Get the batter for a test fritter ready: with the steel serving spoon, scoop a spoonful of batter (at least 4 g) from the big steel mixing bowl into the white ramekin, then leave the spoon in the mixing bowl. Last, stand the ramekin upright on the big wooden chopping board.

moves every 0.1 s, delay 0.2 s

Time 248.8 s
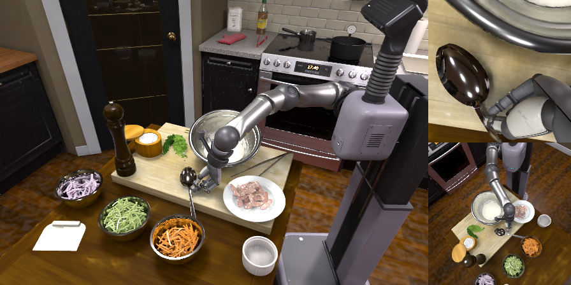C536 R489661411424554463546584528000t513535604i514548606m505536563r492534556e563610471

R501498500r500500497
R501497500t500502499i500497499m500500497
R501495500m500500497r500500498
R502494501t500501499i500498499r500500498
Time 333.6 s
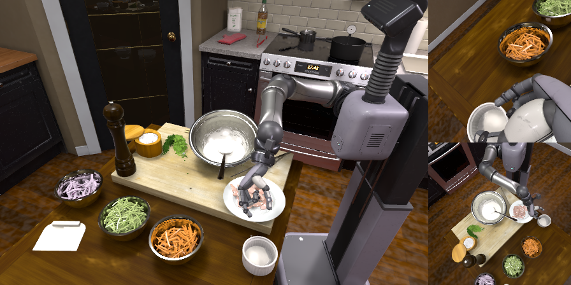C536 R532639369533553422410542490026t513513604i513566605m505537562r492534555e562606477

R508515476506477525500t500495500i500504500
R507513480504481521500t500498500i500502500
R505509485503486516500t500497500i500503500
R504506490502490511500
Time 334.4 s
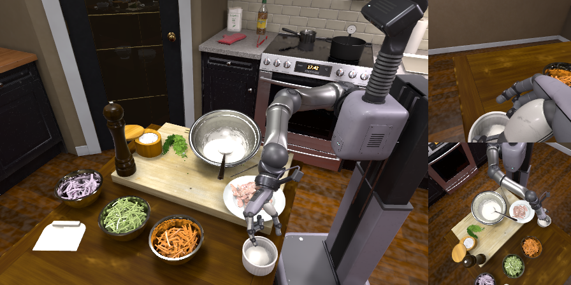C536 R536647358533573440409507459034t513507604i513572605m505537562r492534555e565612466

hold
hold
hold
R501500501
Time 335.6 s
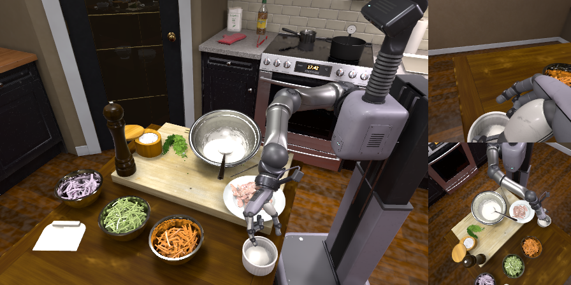C536 R536647358533573440409507459034t513507604i513572605m505537562r492534555e565612467

Rt500479497i502524493m498517526r499504520
Rt500469490i504532488m498549534r497532540
Rt499471486i505527487m499569520r497564534
Rt500480487i503517490m500556505r498567516
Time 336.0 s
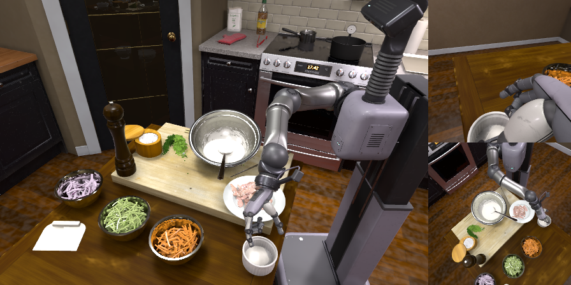C536 R536647358533573440409507459070t513489602i514593600m504551588r491537576e565612467

Rr501546497
Rm500512495
Rt500499498m500506497r501511494
R501502500
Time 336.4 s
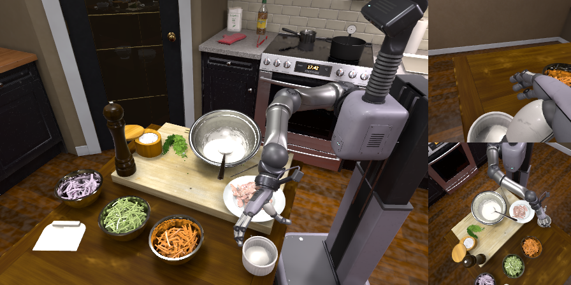C536 R536647358533573440409507459080t513469590i517609590m504606593r489602593e565612467

R501509500501500500500
R502519500
R502529500502499500500
R502534499
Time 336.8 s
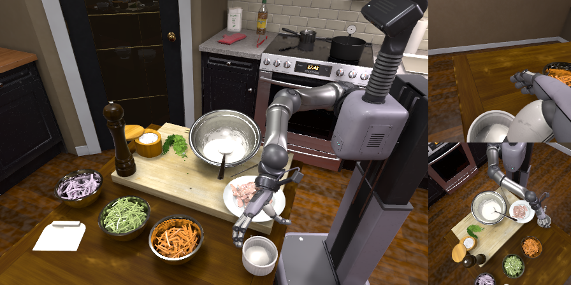C536 R536649358533573440409507459080t513469589i517610590m503611591r490611588e565612467

R501535500
R501531500
R501523500
R501514500
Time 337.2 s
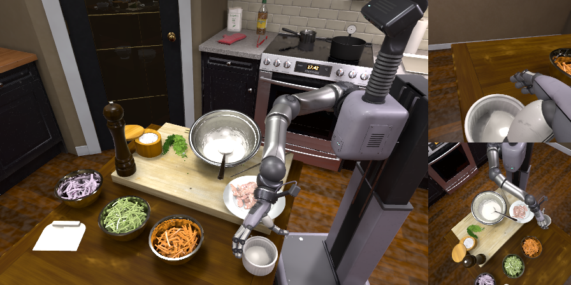C536 R536661358533574442410507458080t513469589i517610590m503611591r490611588e565618465

R501507500
hold
hold
Rt500504505i500495504m500495504r500495504
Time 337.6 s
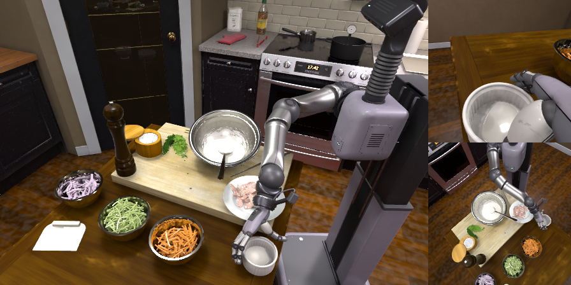C536 R536665358533574442410508458080t513469589i517610590m503611591r490611588e565620465

hold
Rt500504504i500495504m500495504r500495504
Rt500503502i500495504m500495504r500495504
Ri500495504m500495504r500495504
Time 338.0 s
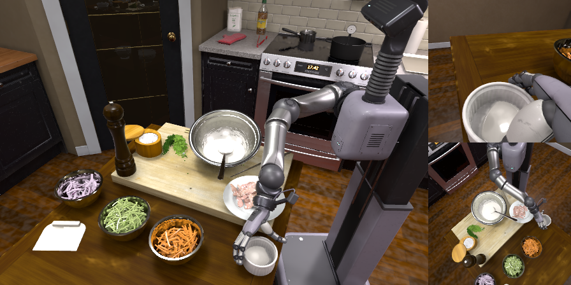C536 R536665358533574442410507458080t513472593i517606593m503607594r490607591e565620465

Ri501495504m500495504r500495504
Rt500502502i501494504m500495504r500494504
Rt500503502i500494504m500495503r500494504
Rt500503502i500499500m500495503r500494504
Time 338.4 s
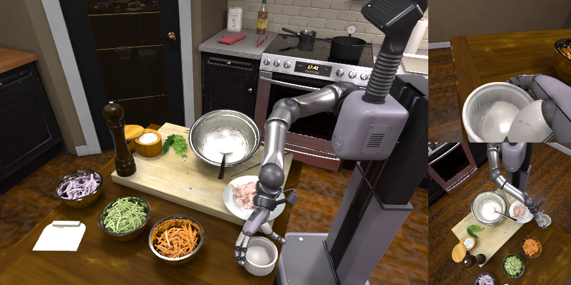C536 R536665358533574442410507458080t513475594i518600598m504601599r490601596e565620465

Rt500504502m500494503r500494503
Rt500504503i500502498m500495503r500494503
Rt500504503i500502499m500495503r500494502
Rt500504502m500495502r500495501
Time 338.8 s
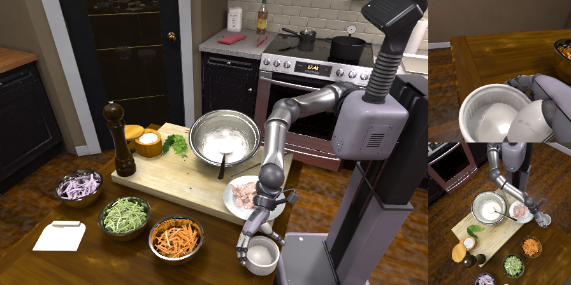C536 R536665358533574442410507458080t513479597i518598599m504595602r490594600e565620465

Rt500504502m500495502r499500500
Rt500505503m500495501
Rm500495500r500502500
Rt500506503m500495500r500501500
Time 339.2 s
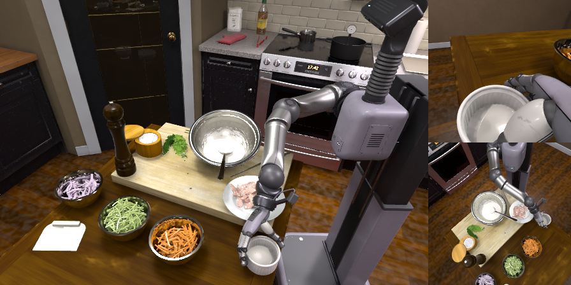C536 R536665358533574442410507458080t512484600i518600598m504589605r490590602e565620465

Ri500498501m500499500
Rt500514504i500493503m500497501r500498501
Rt499521504i499490504m500493501r500497501
R500500500t499522504i499490504m500490501r500496501
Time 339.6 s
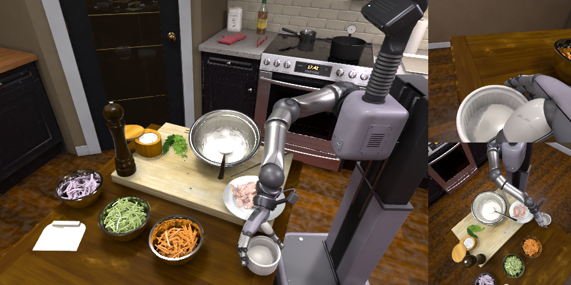C536 R536665358533574442410508458080t513486602i518599599m504589605r489591602e565620465

Ri500493502m500487501r500495501
Rt498515502m500486501
Rr500495501
hold
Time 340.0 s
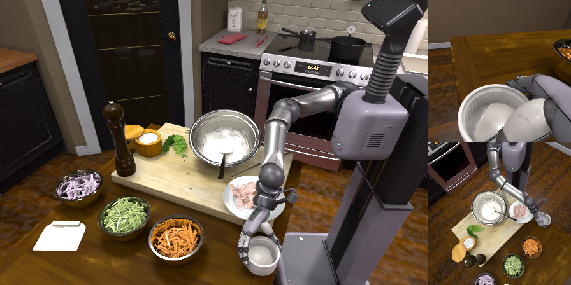C536 R536665358533574442410507458080t514493604i518591601m503590605r489590602e565620465

Ri500497501r500495501
hold
hold
hold
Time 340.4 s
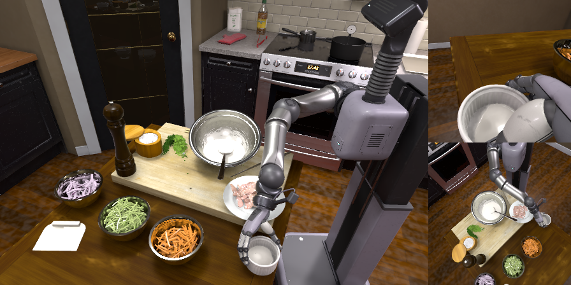C536 R536665358533574442410507458080t513492603i518590601m503589605r489589602e565620465

R500501500
Rt497517502
hold
hold
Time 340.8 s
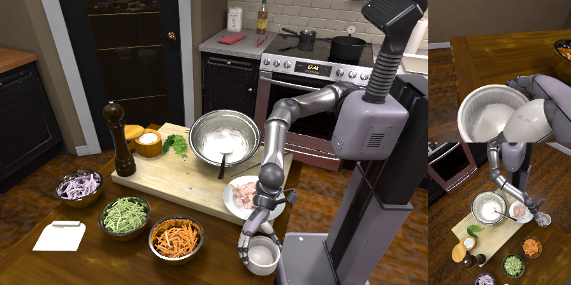C536 R536665358533574442410507458080t513491603i518591601m503589605r489589602e565620465

hold
R500499500
R499496500t496515502m501486501r501494502
R498492500
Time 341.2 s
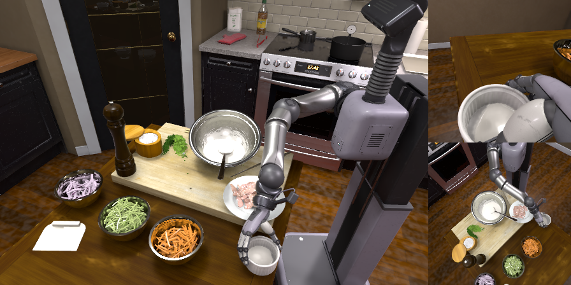C536 R536665358533574442410507458080t513493604i518591601m503590605r489589602e565620465

R497489500
R497488500
R498489501
hold
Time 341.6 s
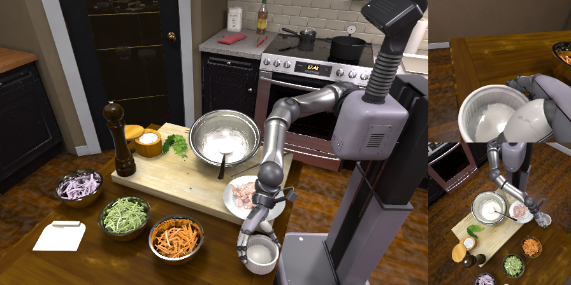C536 R535663358533574442410508458080t511492603i518591601m504590605r490590602e565619465

hold
hold
hold
Rt499514502r500494501
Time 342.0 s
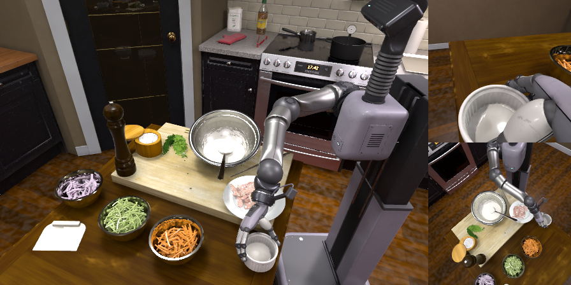C536 R535661358533574442410508458080t511492603i518591601m504590605r490590602e565619465

hold
hold
hold
hold
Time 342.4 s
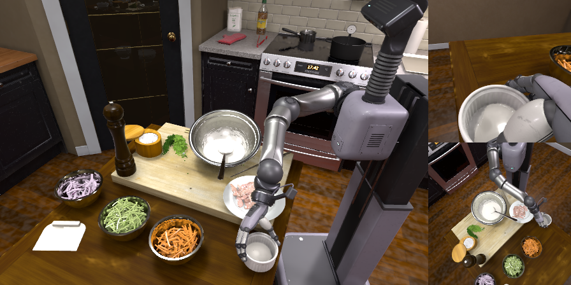C536 R535661358533574442410508458080t511492603i518591601m504590605r489590602e565619465

hold
hold
R500494500
R500488501500501500500t500513502m500485501
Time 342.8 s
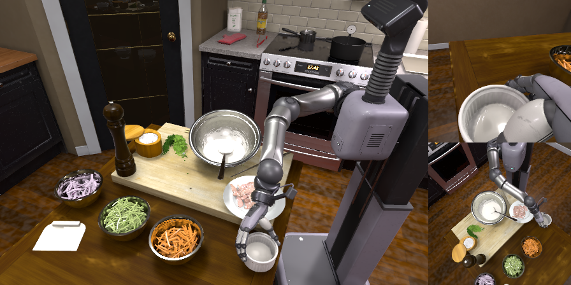C536 R535661358533574442410508458080t511492603i518591601m504590605r489590602e565619465

R499476502500502501500
R498466504
R497455505500503500500
R497448506500503500500
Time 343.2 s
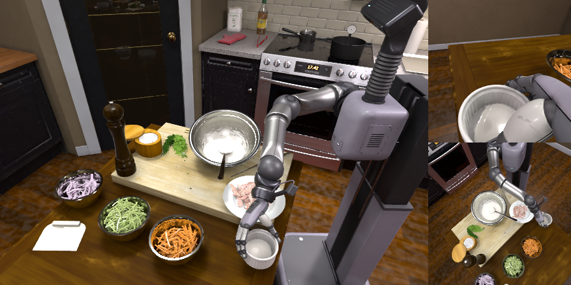C536 R534656358532574441409507459080t512492603i518591601m503589605r489589602e565617465

R496446507500504500500
R495447508500505500500
R490451512500507500500
R486456516500508501500
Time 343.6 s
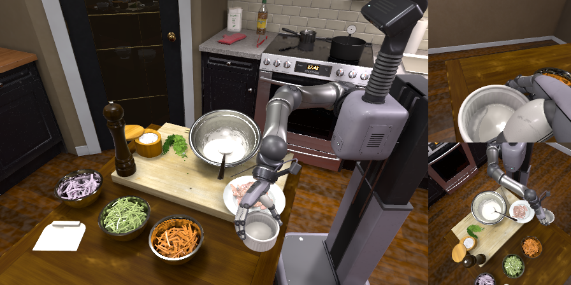C536 R532638361529574440407507464080t513492603i517591601m503589605r489589602e565607468

R480464521500511501500
R476471526499513500500
R470479532499516500500
R465485536500518500500
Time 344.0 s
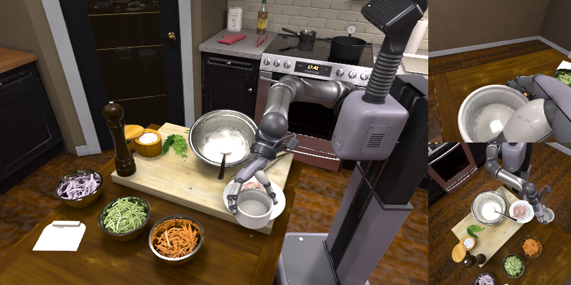C536 R527626366523575438404507473080t513492603i517591601m503589605r489589602e566601470

R462490540500520501500
R460493541500521500500
R459496543500522501500t498514502r501493502
R459498543500522500500
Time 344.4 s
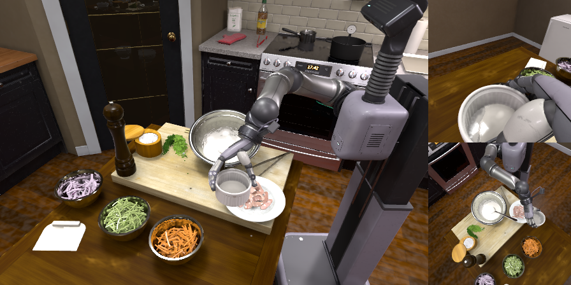C536 R514621378509574434400507494080t513492603i517591601m503589605r489589602e565596476

R460500543500522501500
R460501543500522500500m501484501r501494502
R461503544500523500500
R461504544500523500500
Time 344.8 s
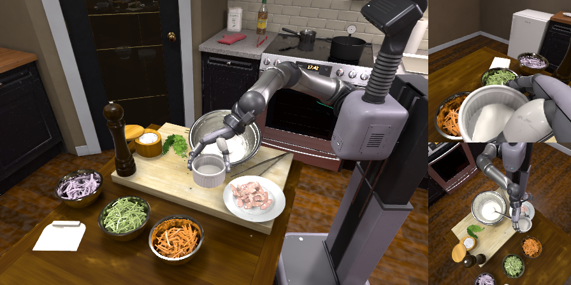C536 R499621392492574433402507520080t513492603i517591601m503589605r489589603e564594482

R462505544500523501500
R462506543500523501500
R463508542500522500500
R466511539500521500500
